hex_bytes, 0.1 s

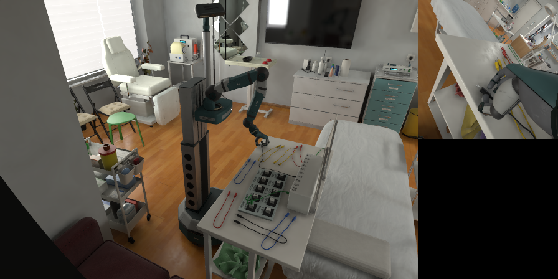R 370 1060 1746, 0 100 0, 100 0 -8, 9, tips 18 30 106, 18 64 108, 7 43 74. Base. Camera 1915, -1 49 87, 100 3 0

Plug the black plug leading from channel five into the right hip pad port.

7FE801828800800800F5380080C7F98007F47F9800800800800800800
